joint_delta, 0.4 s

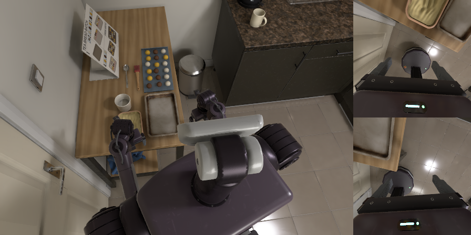R joints -2 -2 11 99 -15 -96 4, 434 -270 953, 0 0 -100, 0 -100 0, 110. L joints 0 -7 -10 105 -22 -107 31, 430 107 1021, 0 0 -100, 0 -100 0, 110. Torso joints 945. Base. Camera -10 115 2014, 43 -23 -87, -46 -89 1

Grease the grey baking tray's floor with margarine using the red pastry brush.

R501500500499500500500500 L501500500498500500500500 B495399614
